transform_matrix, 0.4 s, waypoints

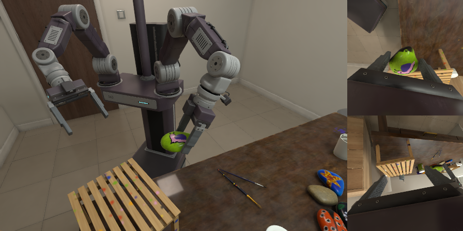R 500 102 991, 27 73 -62, -94 35 0, 110. L 412 395 927, 23 -36 -90, 85 53 0, 82. Camera 827 547 1313, -77 -33 -55, -38 93 -4
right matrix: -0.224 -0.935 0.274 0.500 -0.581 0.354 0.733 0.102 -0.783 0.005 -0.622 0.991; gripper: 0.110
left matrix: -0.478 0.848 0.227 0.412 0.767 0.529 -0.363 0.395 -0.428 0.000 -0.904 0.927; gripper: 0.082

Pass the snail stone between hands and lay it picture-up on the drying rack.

right matrix: -0.041 -0.996 0.075 0.502 -0.433 0.086 0.897 0.138 -0.900 0.004 -0.435 0.977
left matrix: -0.137 0.988 0.068 0.476 0.888 0.153 -0.434 0.301 -0.439 0.001 -0.898 0.937; gripper: 0.072
